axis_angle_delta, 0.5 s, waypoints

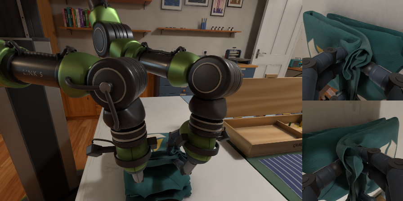R 514 133 78, -38 42 -83, -71 44 55, 3, tips 0 -10 143, 12 10 146, -12 10 146. L 568 216 79, -53 18 -83, 69 -48 -54, 3, tips 0 9 143, 12 -12 146, -12 -11 146. Base. Camera 740 -55 362, -65 66 -37, 70 71 3

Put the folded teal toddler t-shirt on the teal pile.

right position: 0.4 -0.2 -0.4; rotation: -0.28 -0.90 -0.33 0.1; gripper: 0.0; thumb: 0.0 0.8 -0.3; index: 0.0 -0.8 -0.3; middle: 0.0 -0.8 -0.3
left position: 0.4 -0.3 -0.4; rotation: -0.67 -0.74 -0.04 0.3; gripper: 0.0; thumb: 0.0 -0.8 -0.3; index: 0.0 0.9 -0.4; middle: 0.0 0.7 -0.3
base: 0.0 0.0 0.0
